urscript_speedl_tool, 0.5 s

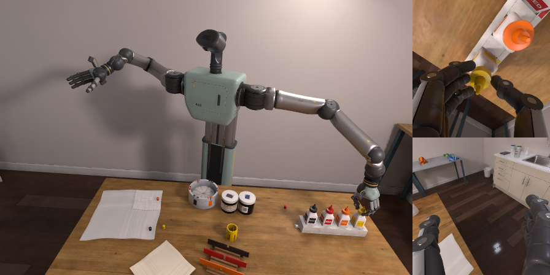R -600 398 1177, -56 34 -75, -81 -3 59, 126, tips 0 -75 145, 23 74 147, 0 74 147, -23 74 147. L 810 861 883, 7 99 -9, -49 11 86, 30, tips 0 23 145, 23 -17 145, 0 -24 147, -23 -18 145. Base. Camera 1007, 2 49 87, 100 -5 0

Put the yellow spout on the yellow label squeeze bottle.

speedl(in_tool([0.000, 0.000, 0.000, 0.00, 0.00, 0.00]), a=5) # right
rq_move(0) # right
set_thumb([0.000, 0.000, 0.000]) # right
set_index([0.000, 0.000, 0.000]) # right
set_middle([0.000, 0.000, 0.000]) # right
set_ring([0.000, 0.000, 0.000]) # right
speedl(in_tool([-0.003, -0.001, 0.002, 0.02, 0.23, 2.02]), a=5) # left
rq_move(225) # left
set_thumb([0.000, 0.000, 0.000]) # left
set_index([0.000, 0.000, 0.000]) # left
set_middle([0.000, 0.000, 0.000]) # left
set_ring([0.000, 0.000, 0.000]) # left
set_base([0.000, 0.000, 0.000])
